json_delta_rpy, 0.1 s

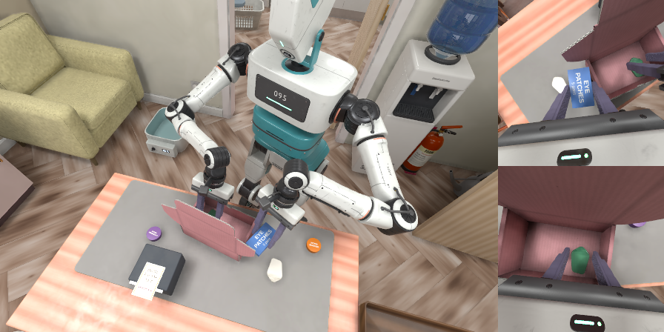R 513 -1 43, 34 8 -94, 22 -97 0, 57. L 469 199 120, 34 -3 -94, -8 -100 0, 53. Base. Camera 749 324 875, -49 -35 -80, -62 78 4

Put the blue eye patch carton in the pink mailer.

{"right": {"position": {"x": 0.7, "y": -0.8, "z": 16.7}}, "left": {"grip": 0.39}}
